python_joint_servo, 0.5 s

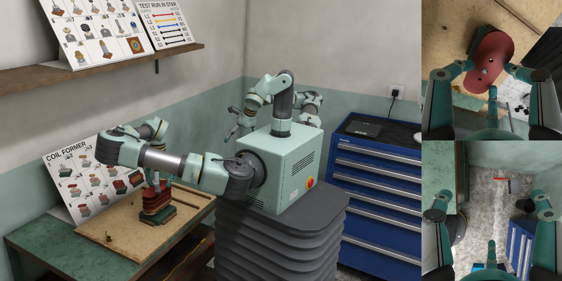R joints 100 72 -86 133 -141 115 -51, 430 -356 205, 39 -14 -91, -28 -96 2, 142, tips 0 -82 147, 71 41 147, -71 41 147. L joints 107 39 -105 117 -109 96 -66, 433 163 154, -1 0 -100, -38 -93 0, 58, tips 0 34 146, 37 -22 147, -30 -14 146. Torso joints 388. Camera -520 998 878, 59 -71 -39, -76 -65 1
right.servo_j([1.749, 1.249, -1.504, 2.329, -2.454, 1.999, -0.899])
right.gripper.move(0.142)
right.move_thumb(0.000, -0.082, 0.147)
right.move_index(0.071, 0.041, 0.147)
right.move_middle(-0.071, 0.041, 0.147)
left.servo_j([1.864, 0.677, -1.831, 2.037, -1.906, 1.684, -1.155])
left.gripper.move(0.058)
left.move_thumb(0.000, 0.034, 0.146)
left.move_index(0.037, -0.022, 0.147)
left.move_middle(-0.030, -0.014, 0.146)
torso.move(0.388)

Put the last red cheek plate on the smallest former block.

left.servo_j([1.856, 0.676, -1.834, 2.036, -1.912, 1.678, -1.152])
left.gripper.move(0.043)
left.move_thumb(0.000, 0.036, 0.146)
left.move_index(0.031, -0.018, 0.146)
left.move_middle(-0.030, -0.017, 0.146)
